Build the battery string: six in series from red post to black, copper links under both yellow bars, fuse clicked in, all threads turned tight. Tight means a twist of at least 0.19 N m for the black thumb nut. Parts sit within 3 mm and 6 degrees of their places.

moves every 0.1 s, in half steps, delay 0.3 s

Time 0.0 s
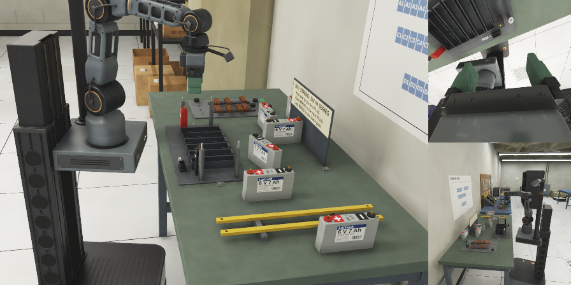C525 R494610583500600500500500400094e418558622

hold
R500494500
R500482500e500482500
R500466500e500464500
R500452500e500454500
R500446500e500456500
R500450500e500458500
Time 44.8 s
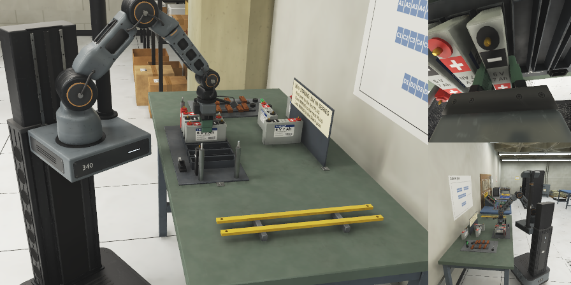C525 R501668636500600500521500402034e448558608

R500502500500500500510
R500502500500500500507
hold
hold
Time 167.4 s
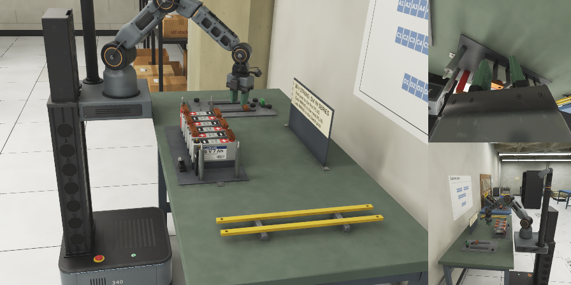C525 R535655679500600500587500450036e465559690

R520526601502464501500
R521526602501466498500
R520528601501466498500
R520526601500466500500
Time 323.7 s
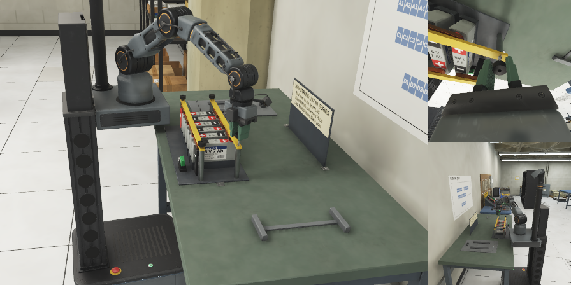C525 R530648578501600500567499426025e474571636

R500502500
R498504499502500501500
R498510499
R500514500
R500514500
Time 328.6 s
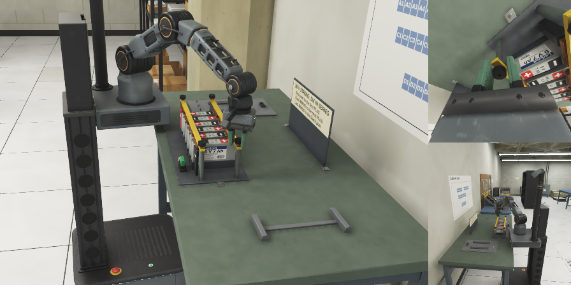C525 R529654574500600501404500528028e474575632

R520500547
R519500551
R508500538
R498498516
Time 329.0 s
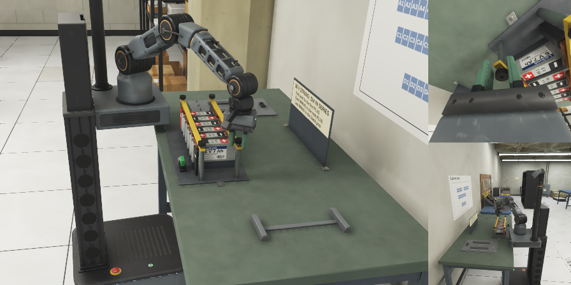C525 R531654579500600501404499528029e475574634

R483500487
R479500465
R480500453
R482500451
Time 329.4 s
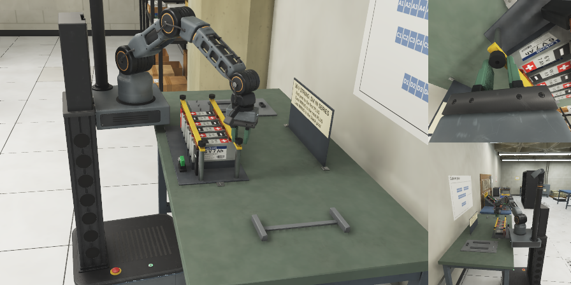C525 R531654583500600500404500528028e475571637

R493500465
R506500485
R519500514
R521500535
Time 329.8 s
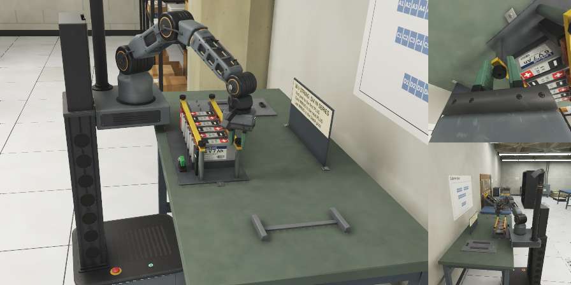C525 R529654574500600501404500528028e474575632

R522500548
R519498551
R508498538
R498498516
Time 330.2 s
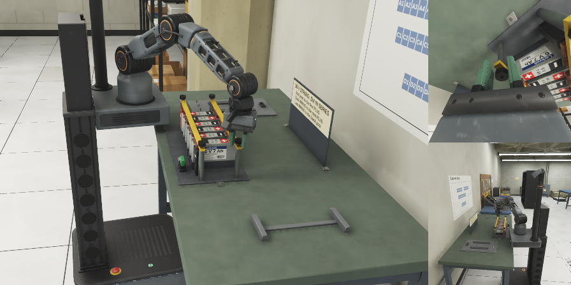C525 R530654577500600501404500528029e475574634

R483500487
R477500464
R480500451
R482502451
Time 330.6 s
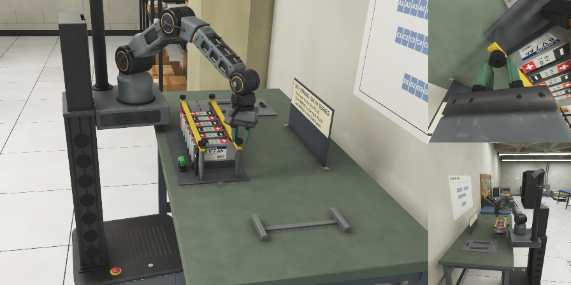C525 R531654583500600500404500528028e475571637

R493502465
R506500487
R517500513
R521500535
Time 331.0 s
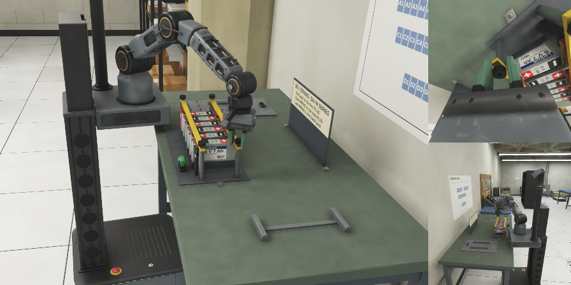C525 R529654574500600501404500528028e474575632

R520500547
R519500551
R508500538
R495498517
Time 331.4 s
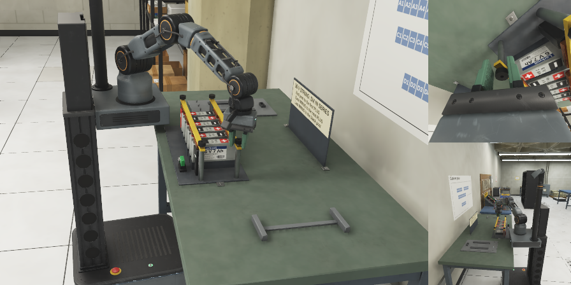C525 R530654577500600501404500528028e475574634

R485498487
R479500465
R479500450
R483500450
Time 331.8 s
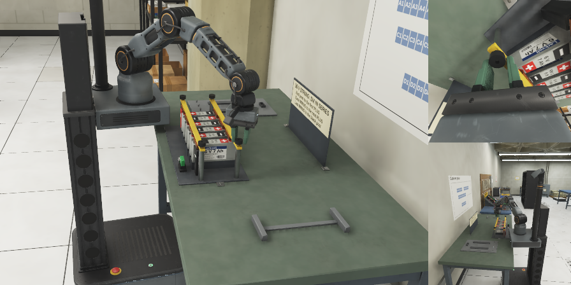C525 R531654584500600500404500528028e475570637

R493500465
R506500487
R517500513
R521500535
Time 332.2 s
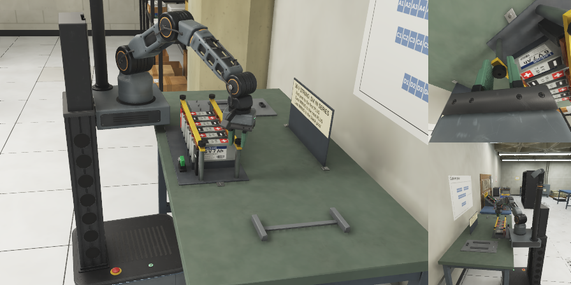C525 R529654574500600501404500528028e474575632

R520500547
R519500551
R509500536
R496500515
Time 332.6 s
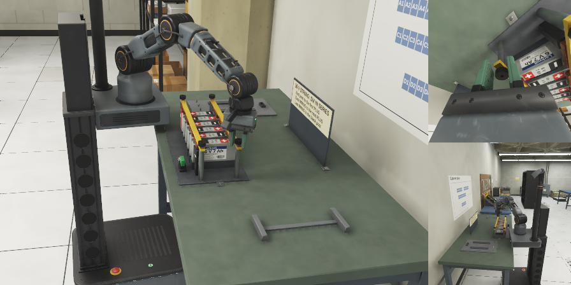C525 R531654579500600501404499528029e475574634

R485500487
R479498465
R479500450
R482500451
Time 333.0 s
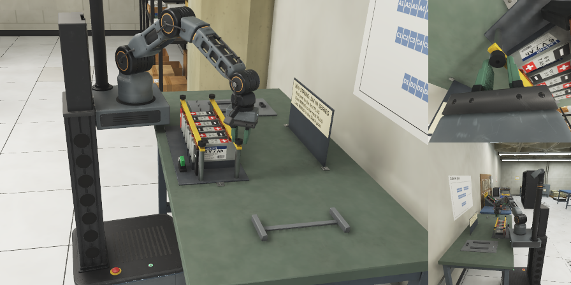C525 R531654583500600500404500528028e475571637

R495500467
R506500487
R517500513
R521500535
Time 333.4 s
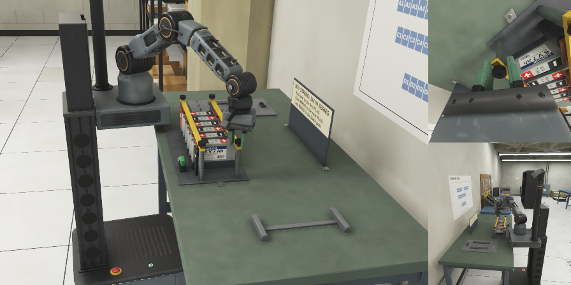C525 R529654574500600501404500528028e474575632

R522500548
R518500553
R510500540
R497498518
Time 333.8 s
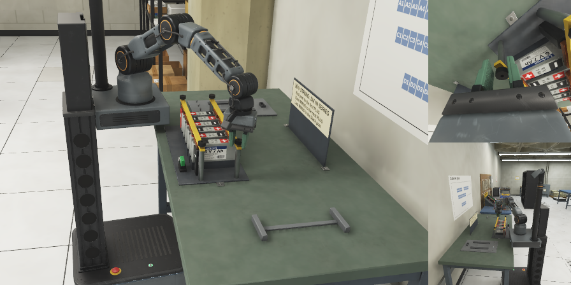C525 R530654577500600501404499528029e475574634

R483500487
R478500467500500500472
R488500468
R497500481
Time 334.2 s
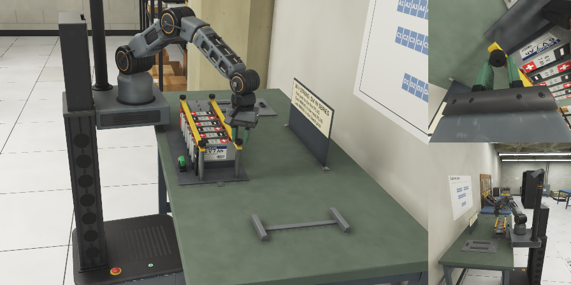C525 R531654583500600500404500528028e475571637

R500500492
R501500498
R501500498
hold
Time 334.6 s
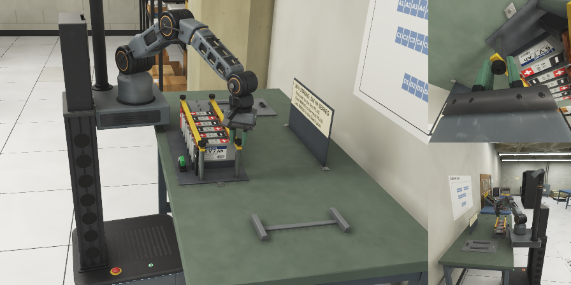C525 R530654579500600500404500527025e475573635

hold
hold
R499500498500520500500
R499500498500546500500
R501500498500574500500
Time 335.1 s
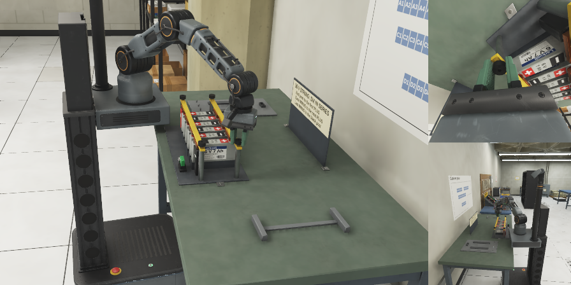C525 R530654579500600500404500528024e475573634

R502500501499592502500
R502500501499600502500
R502500501500606500500
R502500501500606500500
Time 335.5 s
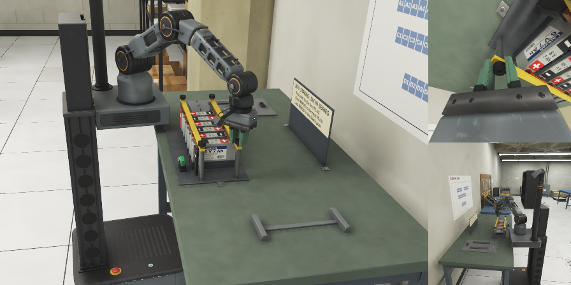C525 R530654578500600501427500568023e475573634

R502500501500604500500
R502500501500588500500
R500500500500566500500
R498500499500538500500
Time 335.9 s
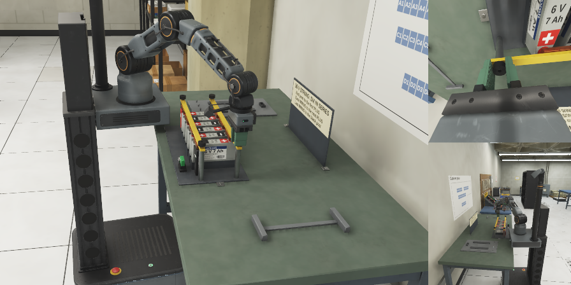C525 R530654579500600501490499600025e475573634

hold
hold
R501500498500526500500
R501500498499550502500
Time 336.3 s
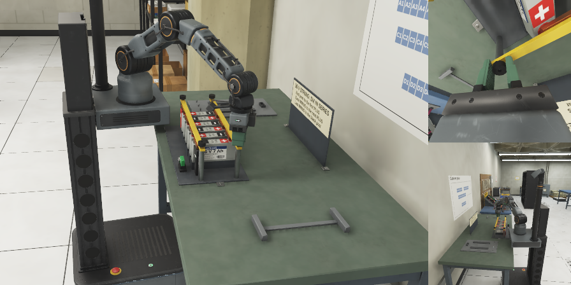C525 R530654578500600501521499598025e475573634

R501500498499556502500
R500500500500548500500
R500500500500530500500
hold
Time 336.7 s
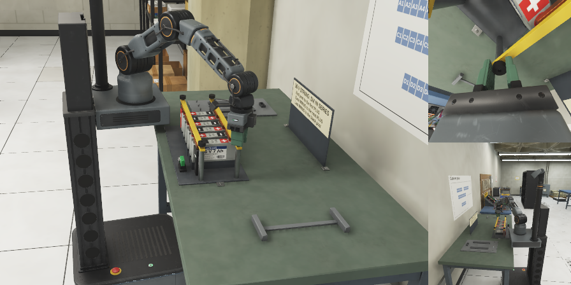C525 R530654578500600500546500589023e475573634

R500500500500508500500
hold
hold
R500500500500504500510
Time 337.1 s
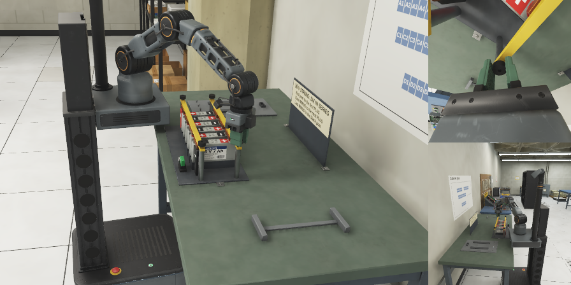C525 R530654578500600501556500583023e475573634

hold
hold
hold
hold
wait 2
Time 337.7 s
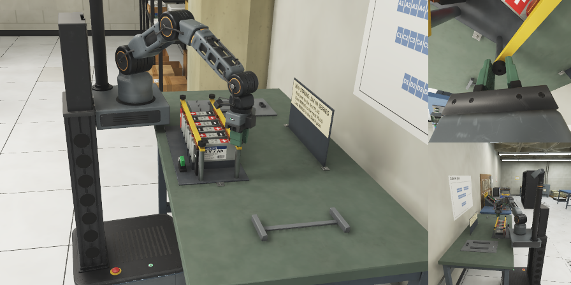C525 R530654578500600501557500582033e475573634

R500496500
R500488500500500500537
R499476502
R496462505
R489448509
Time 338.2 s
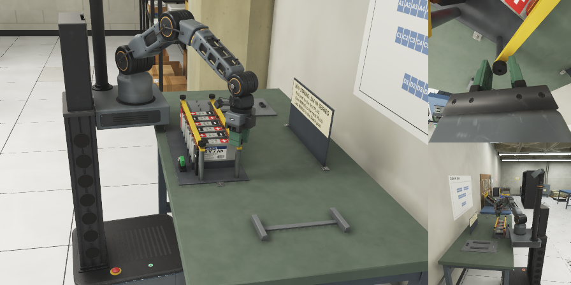C525 R530653578500600501558500582033e474573635

R480436519
R471428529
R467426536
R464426540
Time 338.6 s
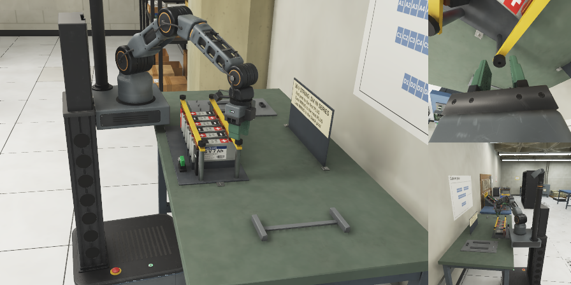C525 R529644580500600500558500582047e471566638

R467438536
R474450528
R482466520
R491482510
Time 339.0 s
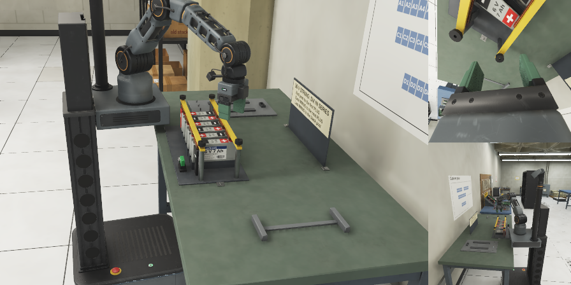C525 R522629587500600500558500582070e463555646

R497494503
R500498500
hold
hold
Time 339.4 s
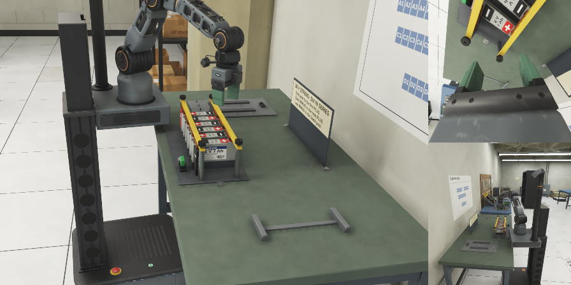C525 R518623591500600500558500582070e461552649

hold
hold
hold
hold
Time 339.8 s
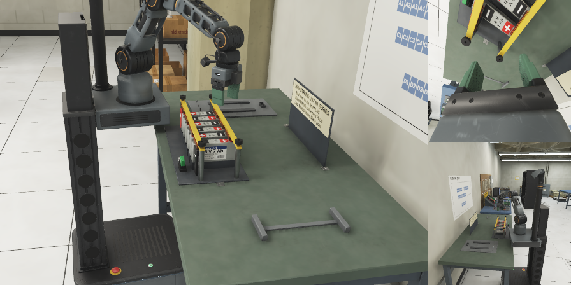C525 R518623591500600501558500582070e461552649

hold
hold
hold
hold
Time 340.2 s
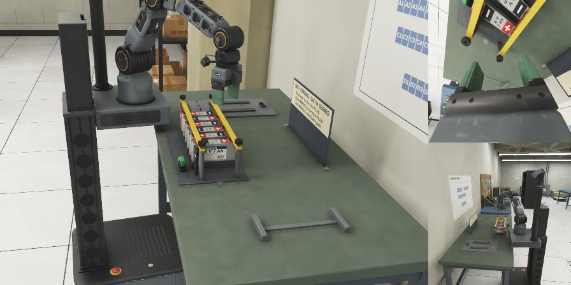C525 R518623591500600501558500582070e461552649

done
